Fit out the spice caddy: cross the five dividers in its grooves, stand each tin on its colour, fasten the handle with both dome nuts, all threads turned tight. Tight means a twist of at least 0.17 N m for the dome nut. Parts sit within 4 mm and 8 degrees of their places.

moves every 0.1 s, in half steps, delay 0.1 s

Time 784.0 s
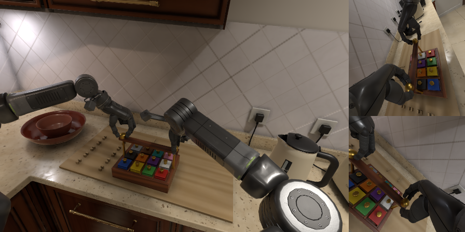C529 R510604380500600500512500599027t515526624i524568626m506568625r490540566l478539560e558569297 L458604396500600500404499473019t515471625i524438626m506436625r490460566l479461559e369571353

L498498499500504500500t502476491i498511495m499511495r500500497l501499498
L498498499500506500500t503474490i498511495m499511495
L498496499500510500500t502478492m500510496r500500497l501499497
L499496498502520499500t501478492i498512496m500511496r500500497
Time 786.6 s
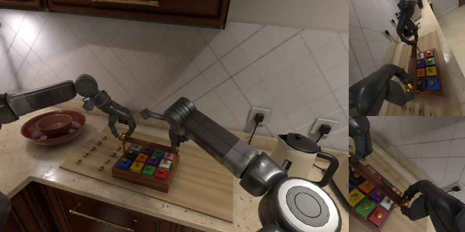C529 R510604381499600499518501598016t515532624i525562626m506564625r490540564l479539557e557568297 L458604396500600500404500472027t518474625i524432626m506431625r490459558l478459552e368571353

R501496496500534500500t503522491i497486495m500489495r500500497 Lt498500500m500501500r500501505
R501496496499540498500t505524491i497486495m499488495l500500498 Lr500500504l500499503
R501496496499540498500t507527489i497484494m499486494r500500497l500500498 Lt499500500r500500502l500500503
R501496498500536500500t508529487i496483493m499484493l500500498 Lr500500502l500500502
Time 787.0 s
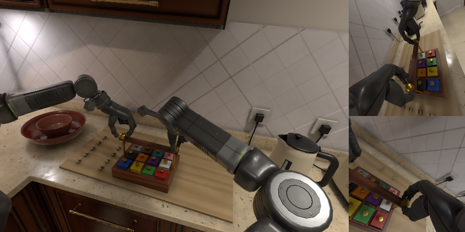C529 R509604381499600500541500591014t511533624i525561626m506564625r490540561l479539555e553565300 L458604396501600499404500472028t516475625i523432626m506432625r490459564l479460557e368571353

R503496497500530500500t509529487r500501497l500501498 Ll500500502
R503496497500524500500t510529488l500501498 Ll500500501
R503496495500516500500
R503496495500510500500t512529487r500501499l500501499
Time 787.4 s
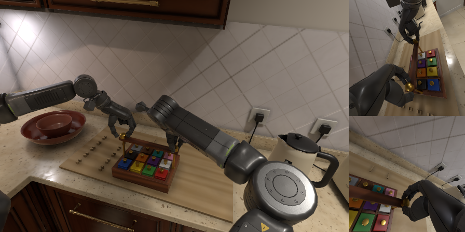C529 R509604381499600500557500582013t510533623i526560625m506564625r490541558l479540552e550564303 L458604396501600499404500472028t515475625i523432626m506432625r490460566l478460559e368571353

Ll501501501
hold
Rt513529487r499501499l500501499
hold
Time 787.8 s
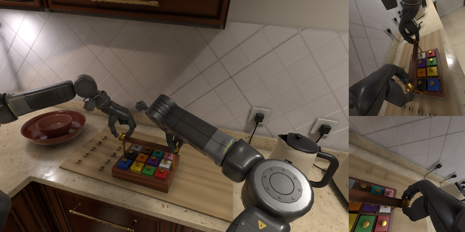C529 R509604381499600500559500581013t511533623i526560625m506564625r490542557l478541551e550564303 L458604396501600499404500472028t515475625i523432626m506432625r490460566l479461560e368571353

hold
hold
Rt513529486i495483493r500501500 L503498497
L503498497501500502500
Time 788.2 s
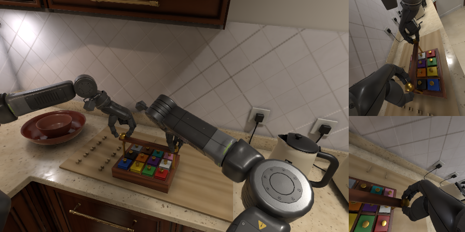C529 R509604381499600500559500581014t512533623i526560625m506564625r490543556l478542551e550564303 L458604396501600499404500472028t515475625i523432626m506432625r490460566l479461560e368571353

hold
Rt514529487
hold
hold
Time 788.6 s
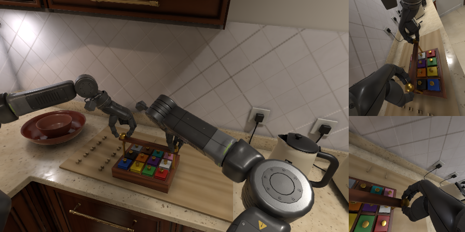C529 R509604381499600500559500581014t513533623i526560625m506564625r490543556l478542551e550564303 L458604396500600499404500472028t515475625i523432626m506432625r490460566l479461560e369571353

R501496496500496500500t507516495i497491497m499492497 Lt500494500i500506500m500505500
R501496496498492501500t499500500i500499500m500500501 L501498498500502500500
R503496495498480501500t500499500i500501500m500501500e512500489 Li500506500m500505500
R503496495500466500500t500499500i500501500m501502500 L501498498500504500500t499500500i500502500m500505500e504494499
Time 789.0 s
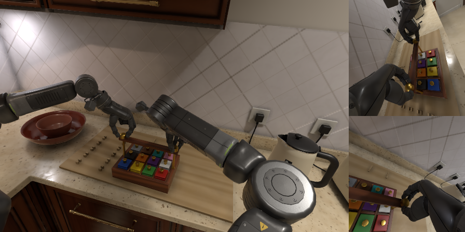C529 R509604381499600500554501584017t513531624i527562626m506565626r490543556l478542551e551564302 L458604396500600499404500473020t515471625i524436626m506436625r490460566l479461560e369571353

R501498496500454500500t500499499i499502499m500502499 Lm500505500e504492499
R501498498500446500500t500498499i499502499m500503499 L499496498502504499500t501487497i499508498m500505498r500500499l500500499
R501498498500442500500t501494500i499505499m500505500r500498503l500498503 L499498498500508500500t502477492i498512496m500508495r500500497l500500497
R499498498500440500500t501495501i499505500m500503500r500497504l500499503 L499498498500514500500l501500497
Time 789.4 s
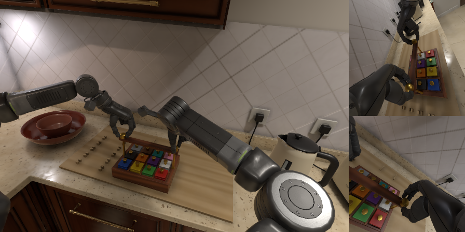C529 R510604380500600499521501598023t513529623i526566625m506568625r490542557l478542551e557567298 L458604396500600500403500477016t515470625i524438626m506438625r490460565l479461559e369571353

R499498496500442500500t502497501i498503500m500501500r500498506l501498506 L499496498500526500500t502476492i498512496m500509496r500500497
R499498498501446502500i498500500m500498500r500500504l501500504 L499496498500534500500t502477492r500500497l501499497
R501498498502466501500r500500503l500500503 L501496498500540500500t501476491m500510496
R501496498502486501500r500500502l500500502 L501496498500540500500t500474489i498515495m500511495r500500497
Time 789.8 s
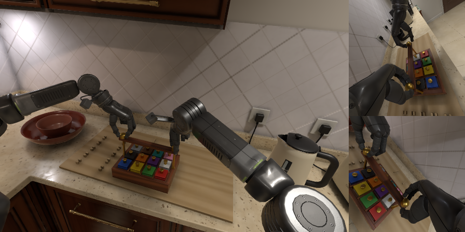C529 R510604381500600499487501599028t515526624i524568625m506569625r490541563l478540557e561572295 L458604396500600500400500497015t519469624i524438626m506439625r490460561l479460555e373574355

Rr500500502 L501496496500534500500t499470487i497516494m499512494r500500497l500500498
R499498496500500500500r500500502 L501496496500528500500t497469486i497517493m499512494l500500498
Rr500500502l500500501 L501496496500522500500r500499497l500500498
R499498498 L501494496500518500500t495470487l500499498
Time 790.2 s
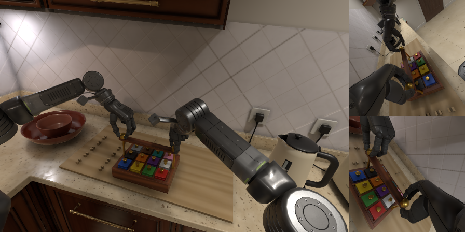C529 R510604380500600500486500599027t515526624i524568625m506568625r490540565l478540558e561573295 L458604396500600500402500518013t521467624i524438626m504439624r491460558l479460553e378576356

hold
Rl501499501 Lr499499499
hold
Lt494470487r499498499l500499499
hold
Rt500504500i500496500m500495500 Lt496484495i499508498m501506498r500499500
R501498496500502500500 L501496496500496500500t501500500i500500501m500501500r500501500l500501501
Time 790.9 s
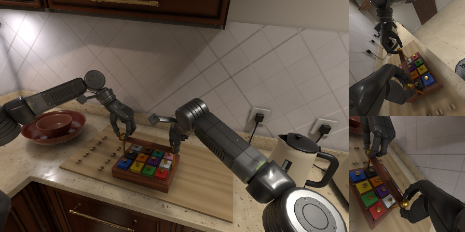C529 R510604381500600500486500599027t515526624i524568625m506568625r490540566l479539560e561573295 L458604396500600499402500522014t520468624i524438625m504440624r490457556l478458551e379576357

Rt500504500i500496500m500495500 L501496496500486500500t500501500i500499500m500499500
R501498498500502500500t500503500i500496500m500501500 L501496496500472500500t500501500i500498500m500498500r500501500e480488495
R499498498500504500500t500503500i500501500m500500499 L499498496500452500500t500500499i500497499m500498499
R499498496500506500500t500499500i500499500m500499499 L499498496501428502500t500501500i500497500m500497500
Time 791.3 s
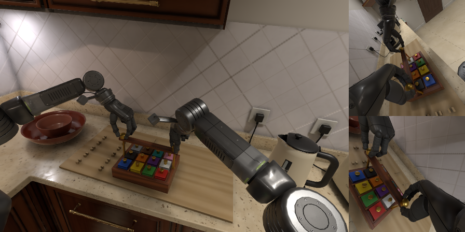C529 R510604381500600500487500599020t515530624i524564625m506565626r490540566l479539560e561572295 L459604396500600499400500508019t520471625i524437626m504437625r490458556l478459551e374574355

R499498496500510500500t501508498i499496499m500494498r500500499l500500499 L499498496500432500500t498504499i500495500m500495500r500501504l501500502
R499498498500518500500t502517494i499490497m499489496r500500497l500500497e494488502 L499496498501462498500t496504500m501495501l501501505
R499498498500532500500t502521492i498488496m499487495l501500497 Lt495503500m501497501r500501507
R499498498500546500500t502522492i498488496m499487495r500500497 L499500498500498500500t497500500m501499500l500501502
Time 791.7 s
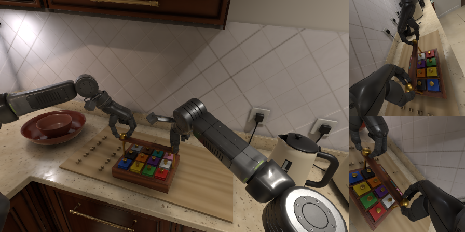C529 R510604380500600500497500600016t515532623i524564625m506564625r490540564l479539558e559570296 L458604396500600500404500472027t518475624i524432626m505432625r490460560l479460555e369571353

R499498498499554498500m500487495r500500497l501501498 Lm501500500r500500504l500500502
R501496498499558498500t504521492l500500498 Lt499499500r500500502
R503496497500556500500t507522492i498491497r500500497l500500498e470476520 Lr500500502
R503496497500550500500t509522492m499485494r500500497l500500498 Ll500500502
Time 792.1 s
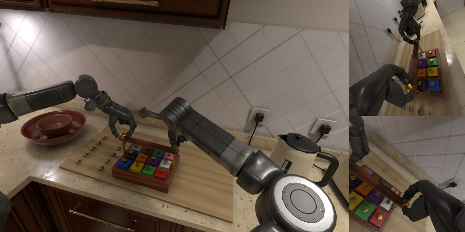C529 R509604381500600500533501594015t510533623i524561624m507565625r490540561l479540555e554566300 L458604396500600499404500472028t515474624i524432626m506432625r490460565l478460557e369571353

R501496496500542500500
R501496496500534500500r500501497l500501498
R503496495500522500500
Rt510522492l500501498
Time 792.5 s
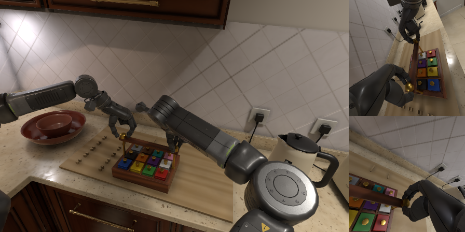C529 R509604381499600500557500582015t510533623i524561624m507565625r490541558l479540553e550564303 L458604396500600499404500472027t515474624i524432626m506432625r490460566l478460559e369571353

hold
Rt512522492r500501499l500501499
hold
Rt510517494i498494498m499489495 Lt500497500i499504500m500502500
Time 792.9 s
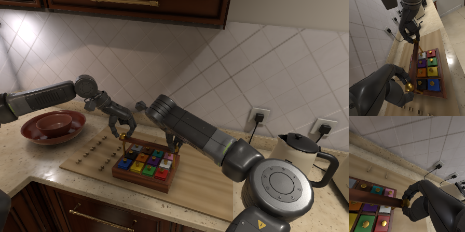C529 R509604381500600500559500581015t511533623i524561624m507565625r490542556l478541551e550564303 L458604396500600499404500472027t515474624i524432626m506432625r490460566l478460559e369571353

R505496495498498501500t503506499i499498500m500496499 Lt500495500i499506500m500505500
R505496495500492500500t499500500i500501500m500501500r500499501l500499500 L501496498501502502500t500495500i500506500
R505496495500480500500t499499500i500501500m500501500 L503496497501504502500t500495500i500507500m500505500
R502498493500464500500t499499499i500501499m500502499e522506482 Lt500501500i500501499m500505500
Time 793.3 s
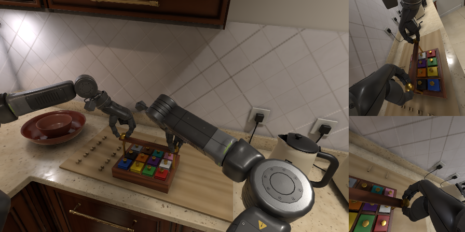C529 R509604381500600500556500583018t511531624i525564625m507566626r490541557l478541551e551564302 L458604396500600500404500473020t515471625i524436626m506436625r490460566l478460559e369571353

R501498496498440501500t499498499i499500499m500502499 L501498498500502500500m500505500
R501498496500422500500t499497500i499501499m500503500 L499498498500504500500t501486496i499508497m500504498r500500499l501500500
R501498496500442500500m500501500 L499498498500510500500t503474491i498514496m500508495r500500497l501500498e506496500
R499498496502472501500 L501498496500516500500t502474491i498514496m500508495e509504504
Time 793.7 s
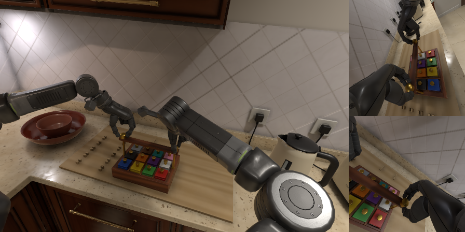C529 R510604380500600499518500598023t510529623i524566625m507568625r490541557l478541551e558568297 L458604396500600500403500476017t515471624i524438625m506439625r490460565l479460559e370571353

L499496496500524500500r500500497l501500497
L499496498500534500500t503473490i497513496m499510496r500500497
R499496498500500500500i500499500 L501496498500540500500t502471488i497515495m499512495l501500498
L501496496500540500500t501468486i497518493m500513494r500500497l500500498
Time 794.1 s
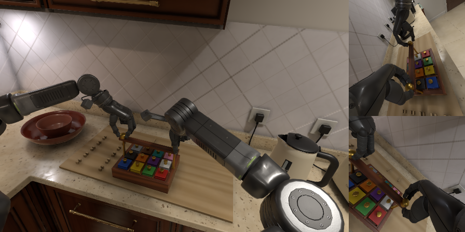C529 R510604380500600500513500599024t510528624i524566624m507568625r490541557l478541551e558569296 L458604396500600500400500494015t518469624i524438626m505439625r490460562l479460556e373574355

L501496496500534500500i497518493l500500498
L501496496500528500500t498469487r500499497l500500498
L500496494500522500500l500499498e524496504
Rt503499500r500500502l501498502 L500496494500518500500
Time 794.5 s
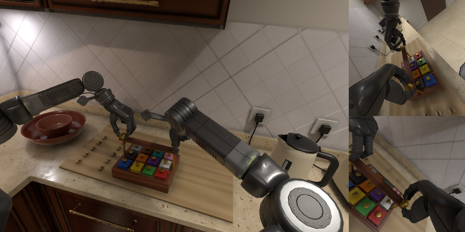C529 R510604380500600500513500599024t510528624i524566624m507568625r490541557l478541551e558569296 L458604396500600500401500516014t521468624i525439626m506440624r490460559l479460553e378576356

Ri500501501r500501504l501499505 Lt495469487r500499498l500499498
hold
Rt502499500r500500503 L500496494499502502500t493469487m500511495r499499499l500499499
Ri500501500l500500503
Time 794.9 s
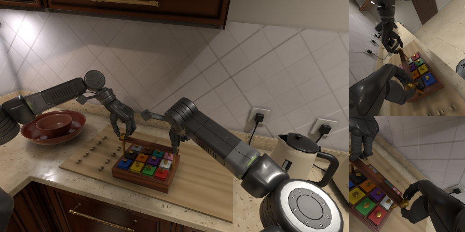C529 R510604380500600500513500599026t512527624i524567625m507568625r491541561l479539555e558569296 L458604396501600500402500521014t521468624i525439626m506440624r490459556l478459551e379575356

Rt502499501r499500502l500500502 Lr499498499
Rr499500502
Rt501503500i500495500m499496500r500499504l500500502 L501494496t495484495i498509497m500506498r500499500
R501500498500502500500t501505500i500495500 Lt501500500i500501500m501500500r500501500
